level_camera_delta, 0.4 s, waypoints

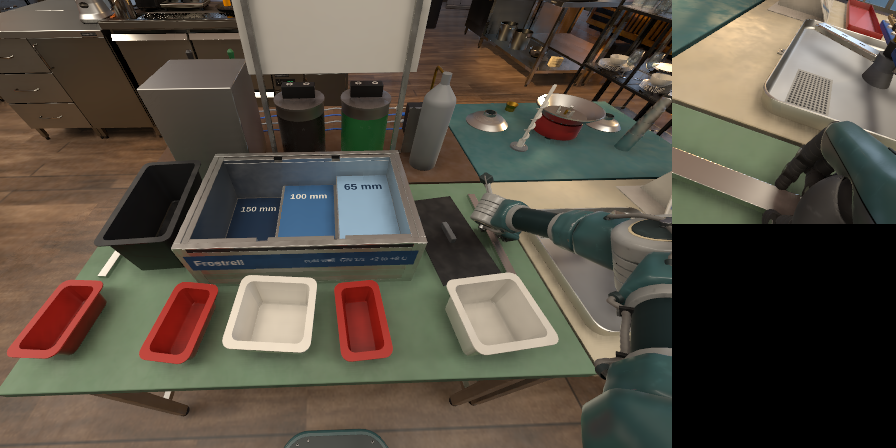R 477 626 525, 2 92 40, 100 -2 -1, 10, tips 15 27 124, 15 61 125, 7 44 64, -10 41 57, -22 41 52. Base. Head -2 49. Camera 643, 0 75 66, 100 0 0

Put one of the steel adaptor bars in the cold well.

R504446503500499506490t501514496i502486495m500501498r500500500l500500499 B500500500
